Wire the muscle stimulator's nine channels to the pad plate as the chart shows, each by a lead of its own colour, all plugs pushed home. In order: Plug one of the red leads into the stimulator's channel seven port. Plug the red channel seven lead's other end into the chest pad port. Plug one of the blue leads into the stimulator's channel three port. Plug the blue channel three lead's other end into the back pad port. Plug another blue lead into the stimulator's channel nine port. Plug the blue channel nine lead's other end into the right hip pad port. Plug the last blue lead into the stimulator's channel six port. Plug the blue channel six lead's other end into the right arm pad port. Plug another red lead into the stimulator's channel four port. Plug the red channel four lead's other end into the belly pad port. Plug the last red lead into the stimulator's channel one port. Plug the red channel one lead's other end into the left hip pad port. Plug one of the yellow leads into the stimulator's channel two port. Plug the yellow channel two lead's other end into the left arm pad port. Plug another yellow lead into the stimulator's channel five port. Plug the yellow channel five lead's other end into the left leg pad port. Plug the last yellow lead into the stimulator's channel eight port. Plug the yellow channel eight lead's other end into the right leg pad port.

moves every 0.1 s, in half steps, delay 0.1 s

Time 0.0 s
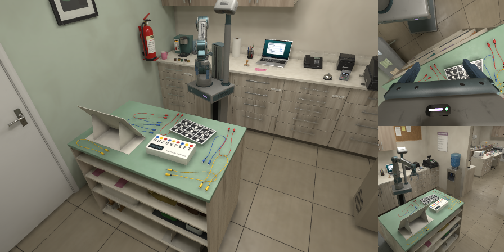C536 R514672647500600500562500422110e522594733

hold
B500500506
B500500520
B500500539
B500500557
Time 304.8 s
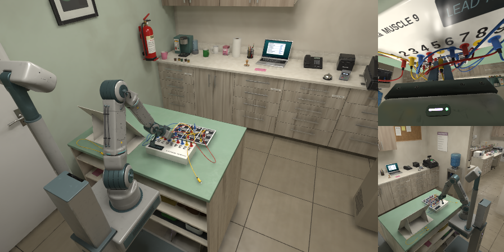C536 R461725533543575551424500565011e412605466

hold
R500506500502500499500
R500514500503500497500
R498516499
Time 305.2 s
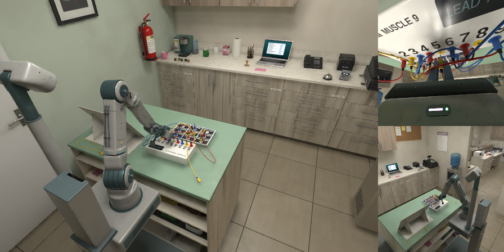C536 R461727533544574551424500565011e413606467

R498512501501500498500
R500512500
R502516501
R500520500
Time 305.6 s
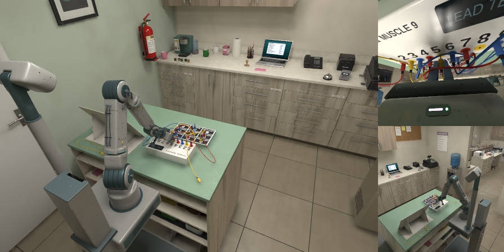C536 R461729533544573552424500565011e414607470

R500524500
R500524500
R502526501
R502516501
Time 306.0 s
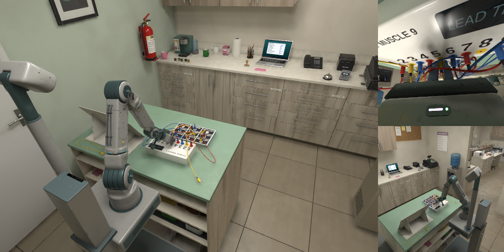C536 R461731533545572553424500565011e415609472

R500506500
R500500500
R500496500
R500494500
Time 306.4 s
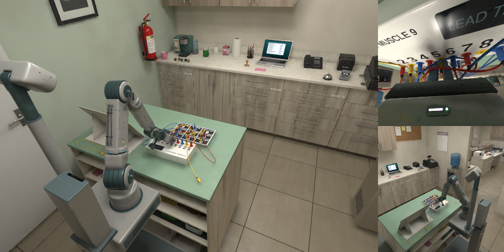C536 R461731533544573552424500565011e414608472

hold
hold
R500494500502500499510
hold
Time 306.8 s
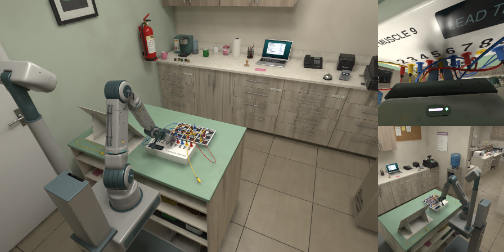C536 R461731533544574551424500565016e414608471

hold
hold
R493488490
R482460476
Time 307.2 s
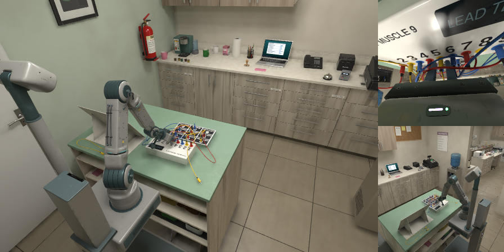C536 R461730533544573552424500565021e414607470

R472436465497498503500
R471430463490492506500
R474436466485488510500
R479446471485486510500
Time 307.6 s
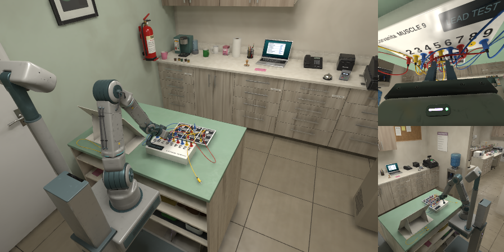C536 R455717526540577550421501561021e408599453

R483460479487486511500
R488472484487488509500
R491476487488490507500
R494474486490490507500
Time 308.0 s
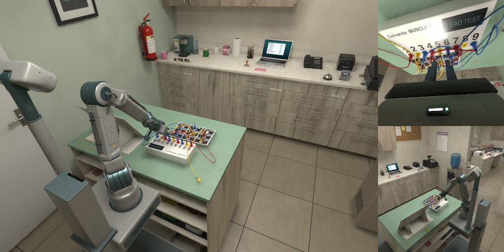C536 R452710522530584546416501554021e400597445

R495474482490490507500
R497476482488490507500
R501480473481484509500
R514484456470474512500
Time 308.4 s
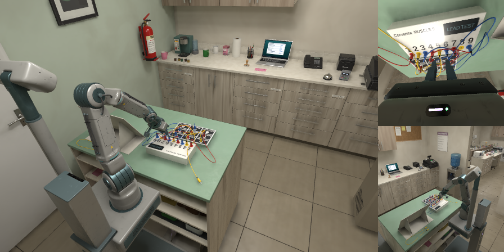C536 R451705519521589540412500547021e398596441

R536498437460466516500e513504527
R555514430456464515500e503518569
R564530429455464512500e506528597
R569538426454464510500e518536607
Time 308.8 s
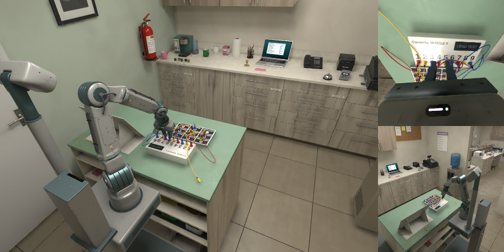C536 R460707505505599516403501524021e400599451

R574538421454464508500e527542605
R574538421453464505500
R569538426452464501500
R563538432451462497500
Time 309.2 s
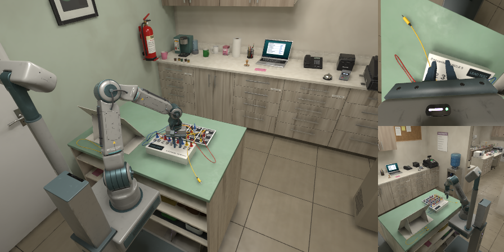C536 R474715489500599484400500499021e406608471

R559538440452462493500
R555540445453462489500e500564581
R556552443456464488500e495576584
R562572436457464484500
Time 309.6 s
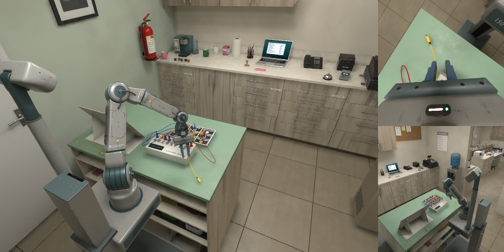C536 R485723477512588455404500473021e408620487

R562584436459464482500
R552584448462466481500
R534564466473474484500
R517534484486486490500
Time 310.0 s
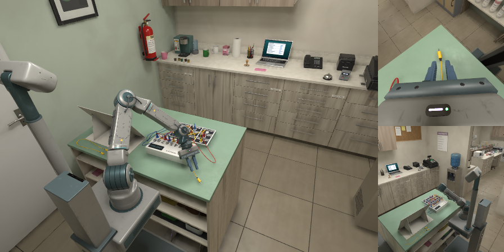C536 R495739466532572439412499453021e408640503

R505508495
hold
hold
hold
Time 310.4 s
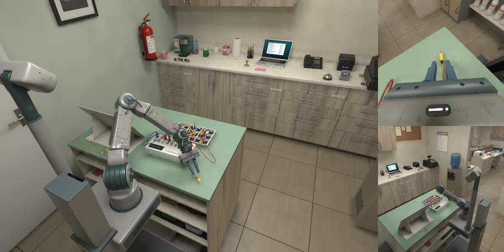C536 R496740466535571438413500451021e407642504

hold
R509508484504498501500
R517516469507494504500
R519522462507494504500
R515522469505494504500
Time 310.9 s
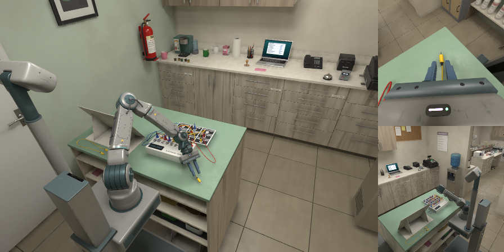C536 R498742462535573441414500449021e412641503

R509524484
R504524493
R501518498
hold
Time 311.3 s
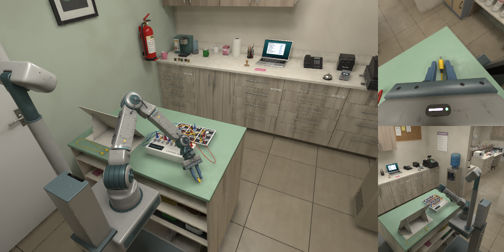C536 R500747459535574443415500447021e416642504

hold
R500500500502500501478
hold
hold
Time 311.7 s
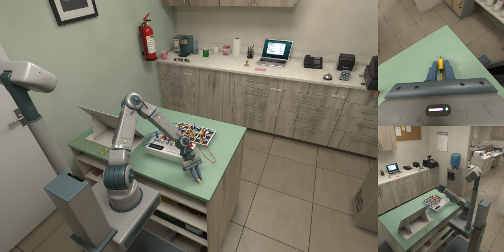C536 R499747458535575443415500447011e416642504

hold
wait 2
R504466514e483484493
R506432531501500502500
R509410557510502507500
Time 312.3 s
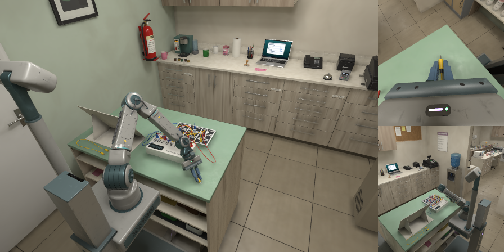C536 R500743460535575444415500447011e414638502

R512412574521502514500
R517414594530502519500
R520418605535502522500e538428430
R520420614537504523500
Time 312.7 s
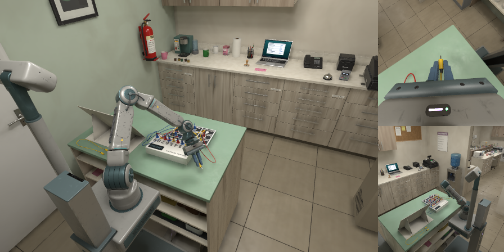C536 R503726476527586456415500448011e418622488

R521422618537504523500
R520426622539502525500
R520434628541502526500
R523446633541502524500e562512494
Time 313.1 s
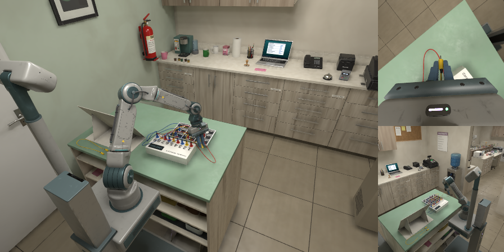C536 R507710500512597479414500450011e428617480

R523458639541504524500e564528510
R524472644541504524500e570542518
R525484646542504522500e578554520
R525498648542502522500e581566523
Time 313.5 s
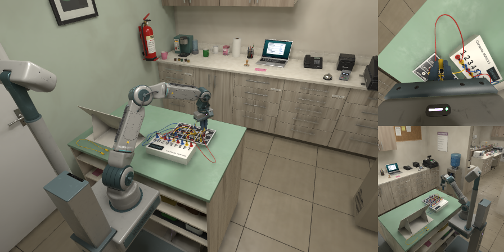C536 R512702527496600506412499452011e441624483

R523508648542502522500e583578523
R522532635543504525500e582584519
R519560616545504525500
R513592580544504523500
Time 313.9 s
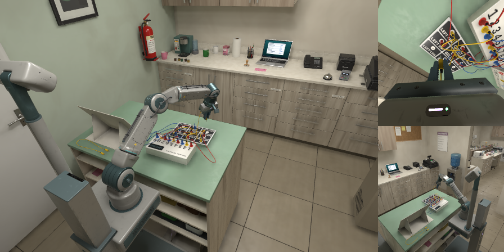C536 R517705555482592533412499453011e457640486

R507612548538504519500
R504606524529504514500
R503588511520504510500
R502572507511502505500
